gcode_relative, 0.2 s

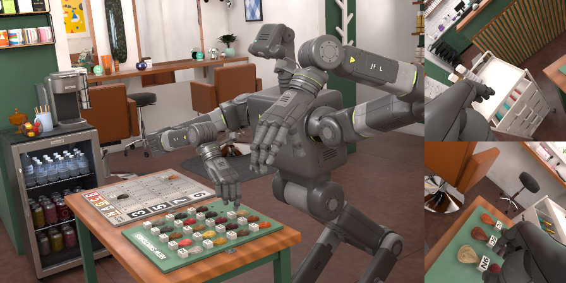R 326 64 905, 0 0 -100, 1 100 0, 20, tips 15 22 125, 15 72 126, 6 44 74, -10 40 66, -21 39 59. L 440 433 1149, 0 0 -100, -100 0 0, 96, tips 15 12 123, 21 -106 124, 4 -106 125, -13 -107 122, -28 -104 102. Base. Camera 1007 1127 1430, -50 -83 -26, -84 53 -8

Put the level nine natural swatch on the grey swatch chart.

T1 G91 G1 X-0.4 Y0.1 Z-6.9
